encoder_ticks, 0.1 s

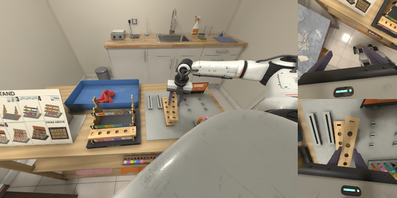R joints 71 84 -83 108 -96 77 -110, 386 -443 82, 3 0 -100, -72 -70 -2, 47. L joints 115 67 -87 110 -71 110 -133, 380 330 324, 0 0 -100, 0 -100 0, 128. Torso joints 390. Base. Head -37 45. Camera 135 -49 562, 56 -43 -71, -60 -80 0
2857,3001,1100,3276,951,2928,802,47,3354,2816,1053,3304,1237,3301,530,128,390,0,0,2048,1626,2560

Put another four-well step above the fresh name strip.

2886,2983,1089,3341,935,2939,966,37,3354,2816,1053,3305,1236,3301,530,128,391,0,0,2048,1627,2560
